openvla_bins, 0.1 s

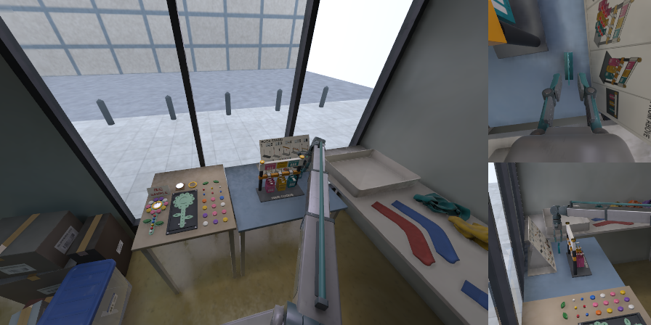R 445 47 1230, -25 79 56, -10 -59 80, 28. Base. Camera 823, 0 -80 -60

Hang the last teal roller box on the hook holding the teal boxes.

126 135 132 128 128 128 75 128 128 128
